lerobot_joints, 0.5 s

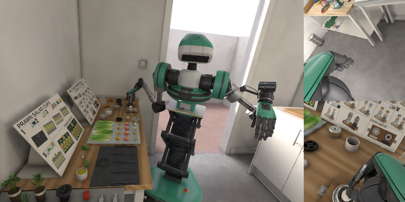R joints -5 -3 127 118 62 -115 -36, -55 -512 881, 31 21 -93, 61 -79 2, 0, tips 15 37 124, 16 53 126, 7 44 66, -10 41 59, -21 41 53. L joints -6 56 43 134 67 -98 18, 371 386 1064, 0 0 -100, -100 0 0, 96, tips 15 12 123, 21 -106 124, 4 -106 125, -13 -107 122, -28 -104 102. Torso joints 270. Base. Camera 1182 157 1397, -88 -33 -33, -38 92 10
{"right_j1.pos": -5.4, "right_j2.pos": -3.0, "right_j3.pos": 126.5, "right_j4.pos": 118.4, "right_j5.pos": 61.5, "right_j6.pos": -115.2, "right_j7.pos": -36.4, "right_grip.pos": 0, "right_thumb_x.pos": 15.1, "right_thumb_y.pos": 36.9, "right_thumb_z.pos": 124.3, "right_index_x.pos": 16.4, "right_index_y.pos": 52.7, "right_index_z.pos": 125.8, "right_middle_x.pos": 6.6, "right_middle_y.pos": 43.9, "right_middle_z.pos": 65.5, "right_ring_x.pos": -9.5, "right_ring_y.pos": 41.4, "right_ring_z.pos": 58.6, "right_little_x.pos": -21.1, "right_little_y.pos": 40.7, "right_little_z.pos": 52.9, "left_j1.pos": -6.0, "left_j2.pos": 56.1, "left_j3.pos": 42.9, "left_j4.pos": 134.0, "left_j5.pos": 67.0, "left_j6.pos": -97.5, "left_j7.pos": 17.8, "left_grip.pos": 100, "left_thumb_x.pos": 15.1, "left_thumb_y.pos": 12.0, "left_thumb_z.pos": 123.1, "left_index_x.pos": 21.1, "left_index_y.pos": -105.7, "left_index_z.pos": 124.2, "left_middle_x.pos": 4.0, "left_middle_y.pos": -106.2, "left_middle_z.pos": 125.3, "left_ring_x.pos": -12.5, "left_ring_y.pos": -106.9, "left_ring_z.pos": 121.5, "left_little_x.pos": -28.1, "left_little_y.pos": -104.4, "left_little_z.pos": 102.2, "t1.pos": 269.8, "forward.pos": 0.0, "left.pos": 0.0, "turn_left.pos": 0.0}

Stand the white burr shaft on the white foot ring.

{"right_j1.pos": -4.1, "right_j2.pos": -3.2, "right_j3.pos": 127.0, "right_j4.pos": 118.2, "right_j5.pos": 61.0, "right_j6.pos": -114.8, "right_j7.pos": -37.9, "right_grip.pos": 1, "right_thumb_x.pos": 16.0, "right_thumb_y.pos": 43.4, "right_thumb_z.pos": 122.5, "right_index_x.pos": 17.2, "right_index_y.pos": 45.8, "right_index_z.pos": 122.9, "right_middle_x.pos": 6.6, "right_middle_y.pos": 43.9, "right_middle_z.pos": 65.4, "right_ring_x.pos": -9.8, "right_ring_y.pos": 40.9, "right_ring_z.pos": 59.1, "right_little_x.pos": -20.7, "right_little_y.pos": 40.7, "right_little_z.pos": 52.9, "left_j1.pos": -6.0, "left_j2.pos": 56.1, "left_j3.pos": 42.9, "left_j4.pos": 134.0, "left_j5.pos": 67.0, "left_j6.pos": -97.5, "left_j7.pos": 17.8, "left_grip.pos": 100, "left_thumb_x.pos": 15.1, "left_thumb_y.pos": 12.0, "left_thumb_z.pos": 123.1, "left_index_x.pos": 21.1, "left_index_y.pos": -105.7, "left_index_z.pos": 124.2, "left_middle_x.pos": 4.0, "left_middle_y.pos": -106.2, "left_middle_z.pos": 125.3, "left_ring_x.pos": -12.5, "left_ring_y.pos": -106.9, "left_ring_z.pos": 121.5, "left_little_x.pos": -28.1, "left_little_y.pos": -104.4, "left_little_z.pos": 102.2, "t1.pos": 270.0, "forward.pos": 0.1, "left.pos": 0.1, "turn_left.pos": 0.0}
